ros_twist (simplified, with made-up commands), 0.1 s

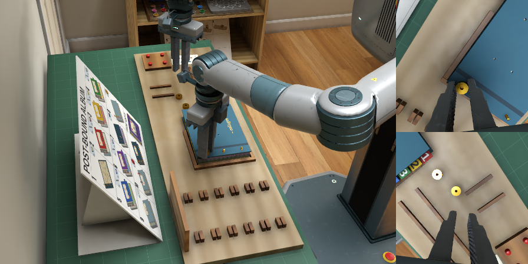R 604 -247 105, 0 0 -100, 64 -77 0, 20. L 633 83 65, 0 0 -100, -78 -63 0, 21. Base. Camera 959 926 924, -25 -71 -66, -95 31 3

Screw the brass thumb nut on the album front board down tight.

right_twist: {linear: {x: 0.000, y: 0.000, z: 0.000}, angular: {x: 0.00, y: 0.00, z: 0.00}}
right_gripper: {position: 0.020}
left_twist: {linear: {x: 0.000, y: 0.000, z: 0.000}, angular: {x: 0.00, y: 0.00, z: 0.00}}
left_gripper: {position: 0.034}
cmd_vel: {linear: {x: 0.000, y: 0.000}, angular: {z: 0.00}}
